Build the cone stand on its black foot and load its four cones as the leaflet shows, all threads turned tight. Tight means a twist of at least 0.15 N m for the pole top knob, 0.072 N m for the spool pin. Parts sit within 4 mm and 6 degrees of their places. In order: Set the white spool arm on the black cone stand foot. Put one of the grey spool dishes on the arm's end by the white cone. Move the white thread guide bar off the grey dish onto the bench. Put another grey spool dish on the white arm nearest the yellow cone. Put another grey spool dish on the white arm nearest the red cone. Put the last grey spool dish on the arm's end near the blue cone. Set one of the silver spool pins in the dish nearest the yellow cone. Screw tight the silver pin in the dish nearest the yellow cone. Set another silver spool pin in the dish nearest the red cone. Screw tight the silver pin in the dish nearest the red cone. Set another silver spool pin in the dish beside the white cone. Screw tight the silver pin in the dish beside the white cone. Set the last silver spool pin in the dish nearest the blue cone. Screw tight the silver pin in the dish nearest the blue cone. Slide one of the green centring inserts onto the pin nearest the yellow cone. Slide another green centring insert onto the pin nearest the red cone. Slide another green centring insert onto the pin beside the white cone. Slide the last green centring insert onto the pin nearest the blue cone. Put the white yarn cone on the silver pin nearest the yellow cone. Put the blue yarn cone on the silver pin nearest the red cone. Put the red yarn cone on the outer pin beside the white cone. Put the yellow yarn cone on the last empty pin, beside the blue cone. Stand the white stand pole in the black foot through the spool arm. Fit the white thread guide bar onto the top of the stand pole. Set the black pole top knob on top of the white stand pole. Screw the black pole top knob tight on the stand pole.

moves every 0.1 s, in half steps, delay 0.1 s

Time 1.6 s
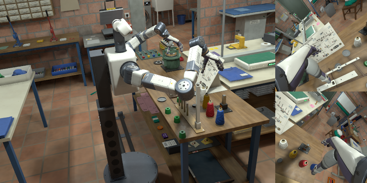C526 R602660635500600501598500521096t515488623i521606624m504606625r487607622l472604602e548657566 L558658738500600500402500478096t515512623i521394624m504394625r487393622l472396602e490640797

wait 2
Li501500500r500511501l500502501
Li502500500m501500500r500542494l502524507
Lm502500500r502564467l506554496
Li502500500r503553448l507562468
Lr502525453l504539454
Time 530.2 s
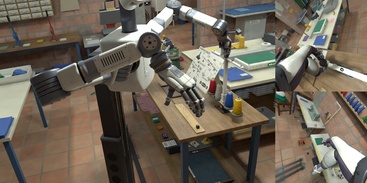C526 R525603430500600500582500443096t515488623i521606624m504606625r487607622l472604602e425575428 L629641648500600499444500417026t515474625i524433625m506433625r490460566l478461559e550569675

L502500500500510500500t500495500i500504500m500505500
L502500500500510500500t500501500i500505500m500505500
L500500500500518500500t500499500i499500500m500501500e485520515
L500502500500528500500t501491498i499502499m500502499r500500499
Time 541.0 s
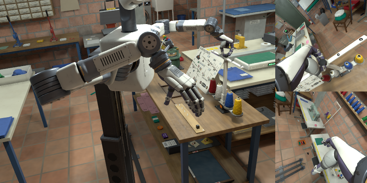C526 R525603431500600500582500443096t515488623i521606624m504606625r487607622l472604602e425575429 L629641649499600500400499492019t516471624i524436625m506437625r490460560l479460554e533596686

L500498500500598500500m500515493r500499497l500500498
L500500500500598500500l500499498
L500500500500594500500
L500498502500564498500r500499499
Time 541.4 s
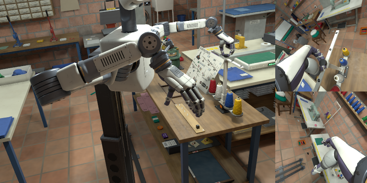C526 R525603430500600500582500443096t515488623i521606624m504606625r487607622l472604602e425575428 L629641648499600500416500555019t515471624i524437625m507437625r490459557l479460552e532600686

hold
Lt501473490i498511496m499514494r500499499l500499499
L498498498500502500500t501480493i499508497m499511495r500499499
hold
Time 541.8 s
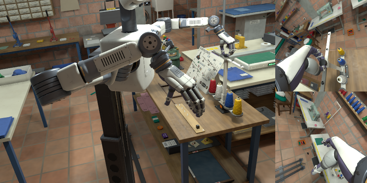C526 R525603430500600500582500443096t515488623i521606624m504606625r487607622l472604602e425575428 L629641649500600500429500571019t515471624i524437625m507437625r490458556l478458551e535593686

hold
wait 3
L498496500
hold
hold
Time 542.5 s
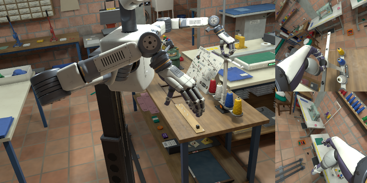C526 R525603430500600500582500443096t515488623i521606624m504606625r487607622l472604602e425575428 L629641649500600500429500571019t515471624i524437625m507437625r490457556l478458550e535593686

hold
L500496500500496500500t500489497i499505499m500506498
L500496500500492500500t500499500i500501500m500501500
L500498500500484500500t500502500i500498500m500498500
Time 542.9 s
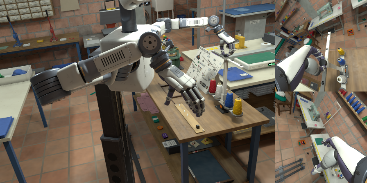C526 R525603430500600500582500443096t515488623i521606624m504606625r487607622l472604602e425575428 L629641649500600500428500569021t515472624i524436625m507436626r490457556l478458550e534594686

L498498498500472500500t500504500i500496500m500496500
L498500498500446500500t500505500i500493500m500493500r500501502l500501501
L498502498500420502500i500494500m500494500r500501504l500501503
L500502500500404502500t500502500i500497500m500497500l501502506
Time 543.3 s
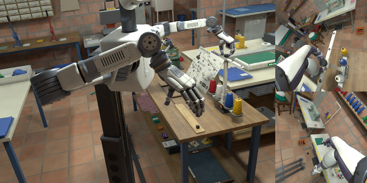C526 R525603430500600500582500443096t515488623i521606624m504606625r487607622l472604602e425575428 L629641649500600500409500542032t515477625i524430625m507430626r490458558l478459552e531602686

L500500500500400500500r500501506l500501504
L502498500502400500500
L502500500500400500500r500501505l500500502
L502500500500400500500r500501503
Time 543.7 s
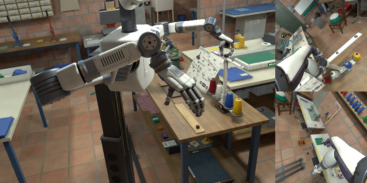C526 R525603430500600500582500443096t515488623i521606624m504606625r487607622l472604602e425575428 L629640649499600500401499485033t515478624i524430625m507429626r490459563l478460556e532600686

L500500500500400500500r500500502e569368467
L500498500500402500500l501500502
L502500498500408500500
L502500500500436500500
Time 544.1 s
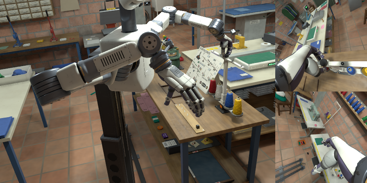C526 R525603430500600500582500443096t515488623i521606624m504606625r487607622l472604602e425575428 L629640649500600500437500423033t515478624i524430625m507429626r490460566l479460558e548572678

L502500498l500501501
L498500500500494500500
L498498502
hold
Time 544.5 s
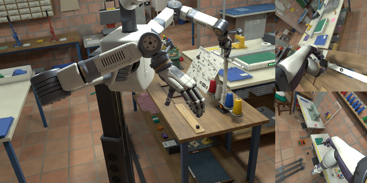C526 R525603430500600500582500443096t515488623i521606624m504606625r487607622l472604602e425575428 L629640649500600500447500415033t515478624i524430625m507429626r490460566l479461559e551569675

hold
hold
hold
L502502500
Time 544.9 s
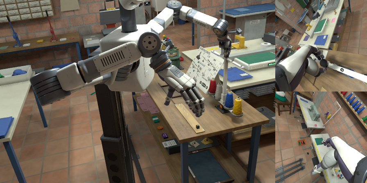C526 R525603430500600500582500443096t515488623i521606624m504606625r487607622l472604602e425575428 L629640648500600500447500415033t515478624i524430625m507429626r490460566l479461559e551569675

hold
hold
hold
hold
L502502500500504500500t500495500i500505500m500506500
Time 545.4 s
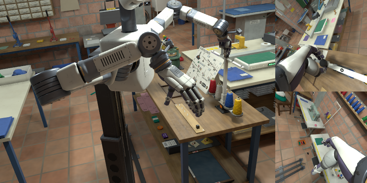C526 R525603430500600500582500443096t515488623i521606624m504606625r487607622l472604602e425575428 L629641649500600500447500415033t515478624i524430625m507429626r490460566l479461559e551569675

L500502500500506500500
L500502500500508500500t500495500m500506500
L500502500500508500500t500495500i500505500m500506500
L500504500500510500500t501500500i500505500m500501500
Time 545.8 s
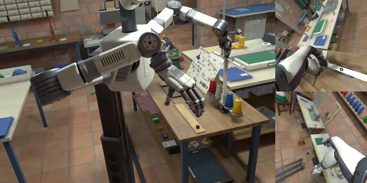C526 R525603430500600500582500443096t515488623i521606624m504606625r487607622l472604602e425575428 L629641648500600500444500417024t515474625i524434625m507435626r490460566l479461559e550569675

L500504498500510500500
L500504498500516500500t500493498i499502499m499504498
L500504500500528500500t501481495i498506498m499510497r500500498l500499498
L498504502500550500500t502471490i498511496m499514494r500500497l501500497
